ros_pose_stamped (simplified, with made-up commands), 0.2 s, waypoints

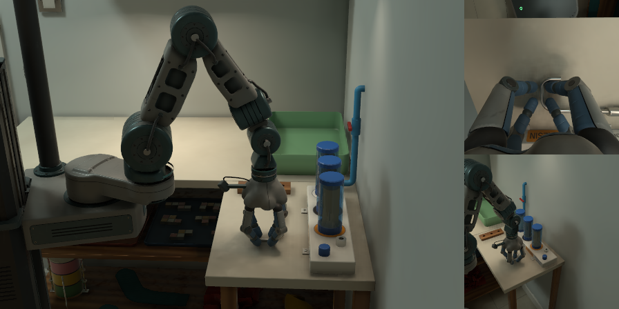R 452 -121 17, 0 0 -100, 88 48 0, 29, tips 0 -24 157, 23 0 157, 0 24 157, -24 0 157. Base. Camera 150 -1413 812, 16 90 -40, 98 -19 -3
pose: {position: {x: 0.4518, y: -0.1214, z: 0.0173}, orientation: {x: 0.508, y: 0.861, z: -0.001, w: 0.002}}
gripper: {position: 0.0289}
thumb: {thumb_x: 0.0000, thumb_y: -0.0240, thumb_z: 0.1570}
index: {index_x: 0.0233, index_y: 0.0000, index_z: 0.1570}
middle: {middle_x: 0.0000, middle_y: 0.0239, middle_z: 0.1570}
ring: {ring_x: -0.0236, ring_y: 0.0000, ring_z: 0.1571}
base: {forward: 0.0000, left: 0.0000, turn_left: 0.000}

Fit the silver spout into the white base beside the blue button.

pose: {position: {x: 0.4528, y: -0.1216, z: 0.0152}, orientation: {x: 0.509, y: 0.861, z: -0.002, w: 0.003}}
gripper: {position: 0.0235}
thumb: {thumb_x: 0.0000, thumb_y: -0.0200, thumb_z: 0.1580}
index: {index_x: 0.0193, index_y: 0.0000, index_z: 0.1580}
middle: {middle_x: 0.0000, middle_y: 0.0199, middle_z: 0.1580}
ring: {ring_x: -0.0196, ring_y: 0.0000, ring_z: 0.1581}
